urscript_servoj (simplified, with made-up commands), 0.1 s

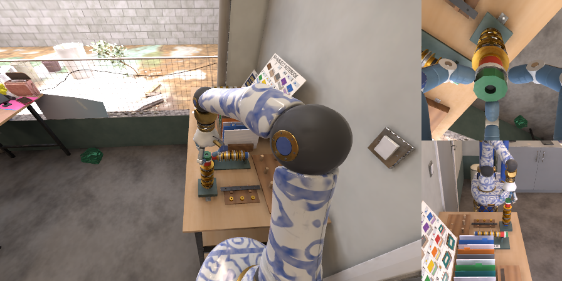R joints 6 17 30 98 -9 67 -71, 472 139 235, 0 1 -100, -12 99 0, 42, tips 0 -29 132, 25 14 133, -25 15 132. Torso joints 504. Base. Camera 23 147 735, 73 -4 -68, -5 -100 0
servoj([0.1055, 0.2925, 0.5207, 1.7156, -0.1518, 1.1706, -1.2393])
rq_move(180)
set_thumb([0.000, -0.029, 0.132])
set_index([0.025, 0.014, 0.133])
set_middle([-0.025, 0.015, 0.132])
set_torso([0.504])
set_base([0.000, 0.000, 0.0000])

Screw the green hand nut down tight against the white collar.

servoj([0.2020, 0.3119, 0.6448, 1.7136, -0.1954, 1.1805, -1.6807])
